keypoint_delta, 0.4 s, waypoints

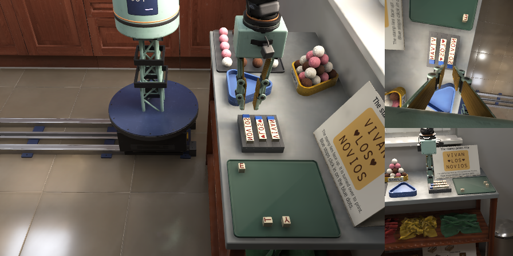R 172 659 834, 0 100 0, -100 0 -1, 28. Base. Camera 751, 1 68 73, 100 -1 0

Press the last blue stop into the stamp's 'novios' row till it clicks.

R525425456560499501440499500 B500500500
